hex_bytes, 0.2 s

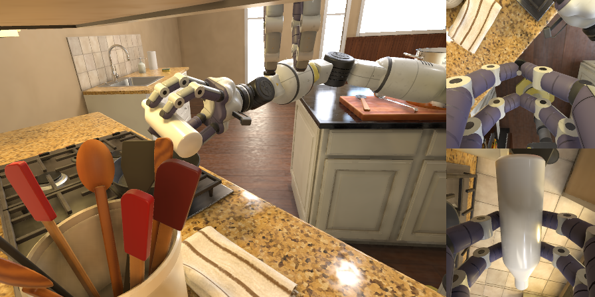R -150 188 562, -74 1 -68, 17 -96 -20, 50, tips 30 -37 233, 29 39 233, -29 38 233, -29 -36 233. L 123 58 532, 0 100 0, 12 0 99, 1, tips 30 11 234, 29 -15 234, -29 -11 233, -29 9 233. Camera 427, -2 42 91, 100 4 0

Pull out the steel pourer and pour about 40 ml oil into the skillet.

7CF7BB8397F580B96FD368008008008008008008008008008008008008007FF800800800800FFF80080080080080080D800800800800800800
